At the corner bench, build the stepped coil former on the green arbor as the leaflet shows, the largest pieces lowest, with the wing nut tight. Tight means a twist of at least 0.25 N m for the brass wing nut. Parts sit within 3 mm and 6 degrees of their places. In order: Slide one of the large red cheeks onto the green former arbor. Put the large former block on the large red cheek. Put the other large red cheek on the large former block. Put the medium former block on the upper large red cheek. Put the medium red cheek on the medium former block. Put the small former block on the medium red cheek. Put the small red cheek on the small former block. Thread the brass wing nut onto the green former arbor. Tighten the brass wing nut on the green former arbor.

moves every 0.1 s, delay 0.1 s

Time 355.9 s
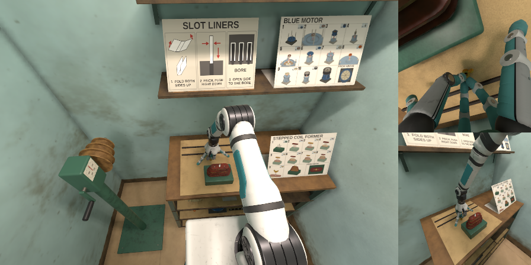C549 R521739405500600500472500596003t500493647i609465633m506507648r493508648l390464632e531594345

Rt500488500m506509500r497506499
Rt500487500i504499496m507511501r495509500
Rt500488500m507510500r494509500
Rt500491500m505508499r494508500
Rt500494500i502499498
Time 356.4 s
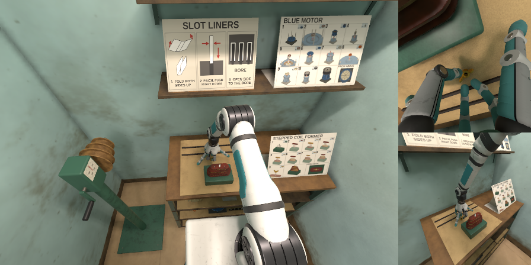C549 R521739405500600500472500596031t500476647i608465633m514519647r487519646l389464631e531594345

hold
Rm501501500
Ri504499496
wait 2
R499507504500497500500
R497516507500494500500i506498494
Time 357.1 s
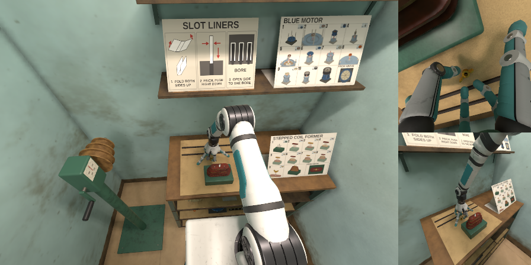C549 R521740406500600500471500596038t500473647i608465633m516522646r484521647l389464631e530596345

R497520506
R499516502i504499496
R501509499i504499496
hold
Ri504499496
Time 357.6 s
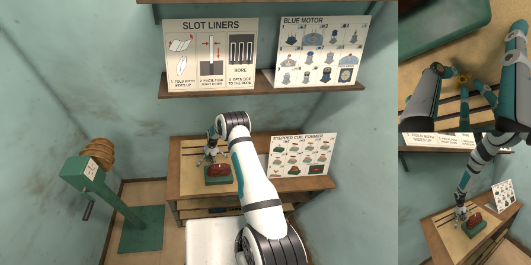C549 R520747408500600500467500594038t500473646i609464632m516522646r484521646l389464631e530603347

Rr500501500
Rt500501500i503499497m499499500r501499500l498499498
Rt500505500m497496500r503497500
hold
Rt500505500m497496500r503496500
Rt500505500m497496500r502496500
Rt500505500m497496500r502496500
